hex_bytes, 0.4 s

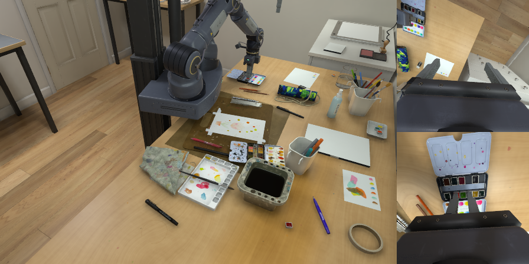R 290 666 1337, 0 100 0, 49 1 87, 21. L 456 375 1585, 0 100 0, 25 0 97, 110. Base. Camera 1438, 0 63 78, 100 -1 0

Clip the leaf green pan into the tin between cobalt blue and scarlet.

800800880800800800FFB800800800800800800000800800800
